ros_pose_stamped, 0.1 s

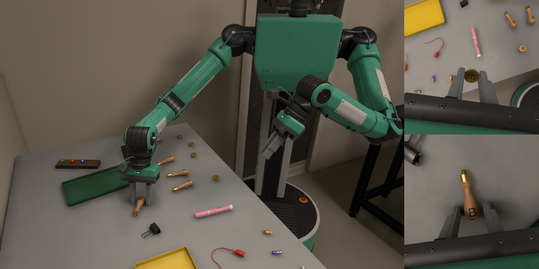R 695 -481 16, 19 0 -98, 0 -100 1, 39. L 654 -107 209, 25 -51 -82, -97 -13 -21, 24. Camera 1377 -167 642, -87 -15 -47, -17 99 0
right_pose: {position: {x: 0.6951, y: -0.4814, z: 0.0157}, orientation: {x: 0.996, y: 0.002, z: 0.095, w: 0.003}}
right_gripper: {position: 0.0388}
left_pose: {position: {x: 0.6543, y: -0.1071, z: 0.2095}, orientation: {x: 0.700, y: -0.649, z: 0.276, w: 0.109}}
left_gripper: {position: 0.0237}

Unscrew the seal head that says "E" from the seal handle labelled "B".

right_pose: {position: {x: 0.6950, y: -0.4809, z: 0.0159}, orientation: {x: 0.995, y: 0.002, z: 0.095, w: 0.003}}
left_pose: {position: {x: 0.6544, y: -0.1069, z: 0.2095}, orientation: {x: 0.700, y: -0.649, z: 0.276, w: 0.109}}
left_gripper: {position: 0.0137}
